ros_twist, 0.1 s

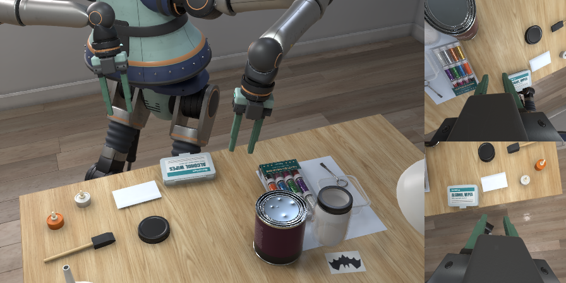R 339 133 165, 22 25 -94, 51 -85 -10, 37. L 349 468 164, 12 -14 -98, 45 -87 18, 31. Camera 1160 797 851, -71 -35 -61, -44 90 -1

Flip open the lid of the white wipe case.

right_twist: {linear: {x: -0.117, y: 0.142, z: -0.137}, angular: {x: 0.39, y: -0.50, z: 0.90}}
right_gripper: {position: 0.026}
left_twist: {linear: {x: 0.074, y: -0.169, z: -0.169}, angular: {x: -0.29, y: -0.01, z: 0.31}}
left_gripper: {position: 0.016}
